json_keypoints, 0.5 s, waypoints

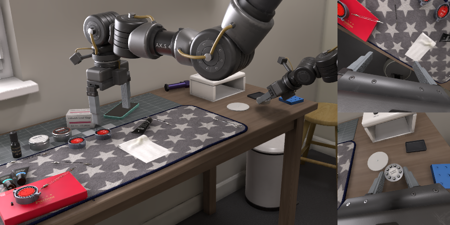R 389 -413 41, 72 -25 -65, -33 -94 0, 50. L 594 218 183, 0 0 -100, 0 -100 0, 110. Camera -16 957 546, 48 -80 -37, -86 -50 -4
{"right": {"points": [302.8, -383.2, 118.6, 400.7, -379.9, 41.0, 377.6, -446.5, 40.9]}, "left": {"points": [593.9, 217.9, 303.1, 594.0, 152.9, 183.1, 594.0, 282.9, 183.1]}}

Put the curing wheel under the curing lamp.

{"right": {"points": [414.3, -435.0, 143.0, 511.1, -437.0, 65.9, 490.8, -494.1, 65.7]}, "left": {"points": [594.1, 217.8, 302.6, 594.2, 152.8, 182.7, 594.1, 282.8, 182.6]}}
